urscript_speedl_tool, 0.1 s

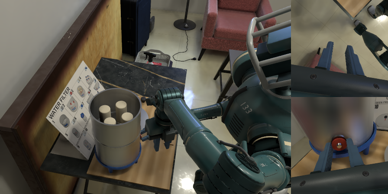R 17 974 769, -89 22 -39, -40 0 92, 29. L 76 702 515, -2 100 -2, 95 2 31, 26. Base. Camera 1836, 2 69 73, 100 -3 0

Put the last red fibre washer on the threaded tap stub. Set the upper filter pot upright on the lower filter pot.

speedl(in_tool([-0.002, 0.004, 0.000, -0.08, 0.00, 0.02]), a=5) # right
rq_move(158) # right
speedl(in_tool([0.000, 0.000, 0.000, 0.00, 0.00, 0.00]), a=5) # left
rq_move(195) # left
set_base([0.000, 0.000, 0.00])
